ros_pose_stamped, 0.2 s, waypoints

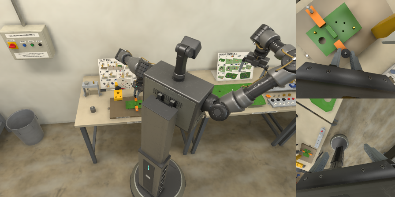R 410 -285 651, 0 0 -100, 0 -100 0, 110. L 258 508 73, -35 4 -94, 10 100 1, 27. Base. Camera -694 -361 1341, 56 42 -71, 63 -78 3
right_pose: {position: {x: 0.4098, y: -0.2850, z: 0.6511}, orientation: {x: -1.000, y: 0.000, z: 0.000, w: 0.001}}
right_gripper: {position: 0.1100}
left_pose: {position: {x: 0.2584, y: 0.5075, z: 0.0729}, orientation: {x: -0.048, y: -0.983, z: -0.012, w: 0.176}}
left_gripper: {position: 0.0271}
base: {forward: 0.0000, left: 0.0000, turn_left: 0.000}

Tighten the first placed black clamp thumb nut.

right_pose: {position: {x: 0.4093, y: -0.2846, z: 0.6518}, orientation: {x: -1.000, y: 0.000, z: 0.000, w: 0.001}}
left_pose: {position: {x: 0.2581, y: 0.5057, z: 0.0728}, orientation: {x: -0.492, y: -0.853, z: -0.086, w: 0.150}}
left_gripper: {position: 0.0222}
